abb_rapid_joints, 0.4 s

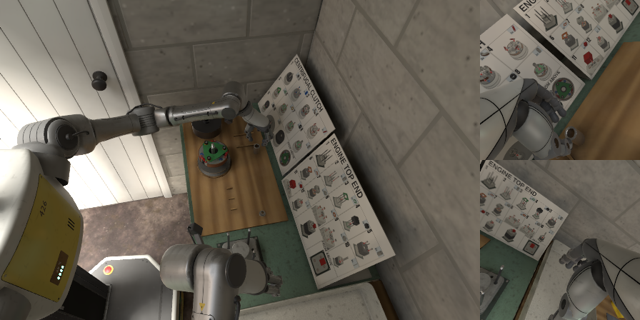R joints 78 53 -53 118 -118 96 -105, 554 -96 310, 0 0 -100, 100 0 0, 104, tips 9 -10 133, 25 112 135, 7 113 135, -11 113 131. L joints 21 47 -2 93 54 -73 -7, 655 495 89, -1 -1 -100, -96 29 1, 36, tips 14 -25 134, 26 -78 135, 7 -77 135, -10 -44 71. Torso joints 731. Base. Camera 511 -262 1041, 6 57 -82, 100 -7 2
T_ROB_R: MoveAbsJ [78.5,52.9,-53.2,117.9,-118.3,96.2,-104.9], vmax, fine, tool0;
T_ROB_R: g_MoveTo 103.7;
T_ROB_R: Set_thumb [8.8,-10.0,133.1];
T_ROB_R: Set_index [24.9,112.2,134.9];
T_ROB_R: Set_middle [6.5,112.7,135.3];
T_ROB_R: Set_ring [-11.4,113.1,131.3];
T_ROB_L: MoveAbsJ [20.5,47.3,-2.2,92.6,54.3,-73.3,-6.9], vmax, fine, tool0;
T_ROB_L: g_MoveTo 36.0;
T_ROB_L: Set_thumb [14.4,-24.8,133.8];
T_ROB_L: Set_index [25.6,-77.5,135.1];
T_ROB_L: Set_middle [6.8,-76.5,135.0];
T_ROB_L: Set_ring [-10.1,-43.6,71.2];
Set_torso [731.1];
Set_base [0.0,0.0,0.0];

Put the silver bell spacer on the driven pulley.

T_ROB_L: MoveAbsJ [20.5,46.9,-2.4,92.1,53.8,-72.4,-7.2], vmax, fine, tool0;
T_ROB_L: g_MoveTo 37.8;
T_ROB_L: Set_thumb [13.7,-23.4,134.1];
T_ROB_L: Set_index [25.4,-78.0,135.3];
T_ROB_L: Set_middle [6.9,-77.3,135.3];
T_ROB_L: Set_ring [-11.2,-43.6,71.1];
